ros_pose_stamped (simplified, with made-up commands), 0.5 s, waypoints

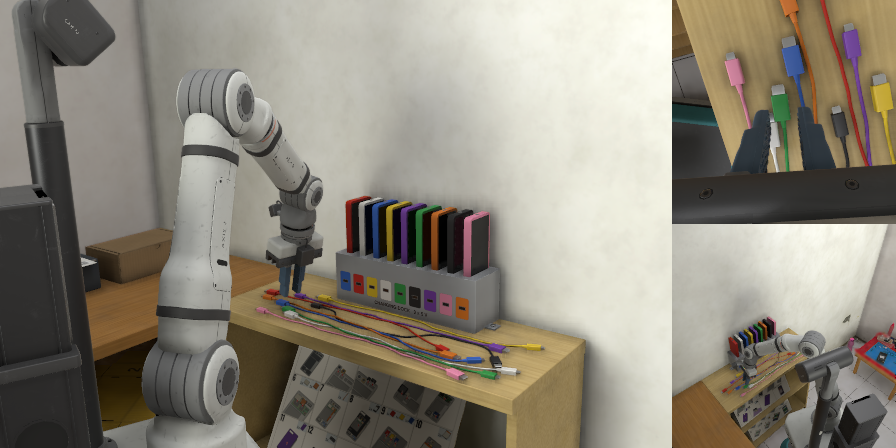R 382 363 53, -4 25 -97, 98 20 1, 22. Camera -184 -921 532, 45 86 -24, 88 -47 -4
pose: {position: {x: 0.3816, y: 0.3633, z: 0.0535}, orientation: {x: -0.628, y: -0.768, z: -0.084, w: 0.097}}
gripper: {position: 0.0218}

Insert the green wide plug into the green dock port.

pose: {position: {x: 0.3790, y: 0.3724, z: 0.0512}, orientation: {x: -0.626, y: -0.769, z: -0.086, w: 0.099}}
